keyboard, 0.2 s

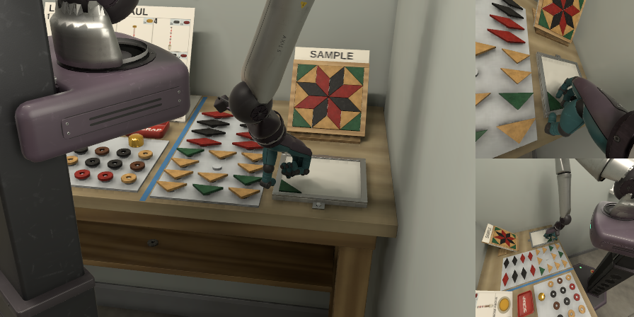R 86 587 1014, -3 100 -3, 71 4 70, 21, tips 16 21 106, 17 72 107, 6 43 74, -10 40 66, -21 39 60. Base. Camera 608, 0 46 89, 100 0 0

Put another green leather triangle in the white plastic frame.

> a38 r2 s1 i1 q10
